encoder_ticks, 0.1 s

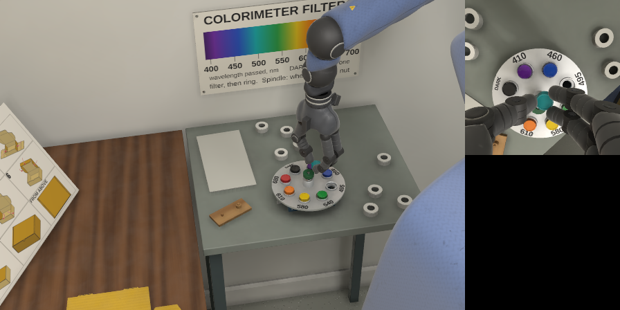R joints 118 26 -117 121 -66 13 -16, 637 -64 116, 1 1 -100, -95 -31 -1, 13, tips 0 -18 177, 15 17 178, -15 16 178. Torso joints 651. Camera -438 681 1226, 69 -33 -64, -47 -88 -5
3388,2347,720,3422,1301,2201,1864,13,0,-18,177,15,17,178,-15,16,178,651

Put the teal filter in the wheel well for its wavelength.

3372,2370,712,3469,1302,2172,1883,0,0,-11,174,15,11,176,-15,12,176,651
